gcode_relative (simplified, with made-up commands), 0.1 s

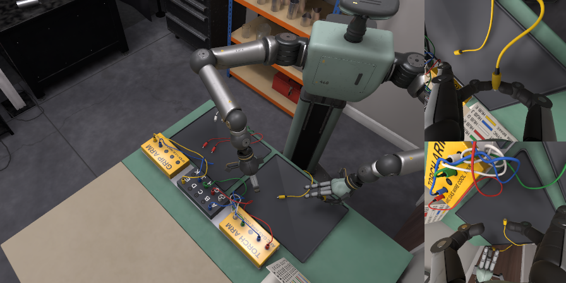R 541 -230 128, 22 37 -90, -86 -36 -36, 35, tips 0 -27 129, 23 102 129, 0 26 131, -23 102 130. L 499 48 64, 19 -46 -87, 0 88 -47, 7, tips 0 14 127, 23 -85 143, 0 -10 130, -23 -84 143. Base. Camera 1177 -205 1271, -56 -18 -81, -29 96 -1

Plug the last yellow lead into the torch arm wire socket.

T1 G91 G1 X-3.6 Y25.6 Z-1.5 A-0.7 B-4.2 C6.4 S35.3
T2 G91 G1 X0.8 Y5.0 Z2.0 A-4.8 B2.5 C5.8 S0.0
T2 M100 (ring) 0.0 1.8 0.8
